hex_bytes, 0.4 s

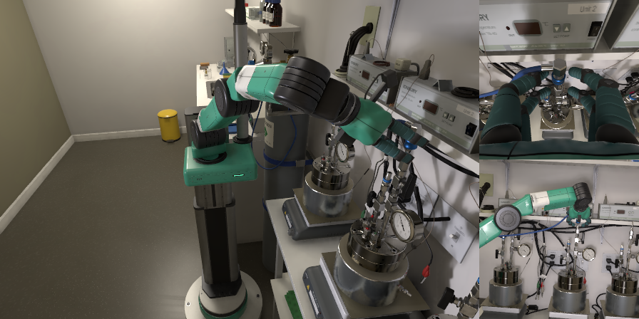R 312 263 489, 86 50 11, 13 0 -99, 30, tips 18 -23 146, 18 23 146, -18 22 146, -18 -23 146. Camera 792, -1 51 86, 100 3 0

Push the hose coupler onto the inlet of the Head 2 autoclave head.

8007FD7FA800800800D307FE8338038007D47F78007D47FD8008297FE
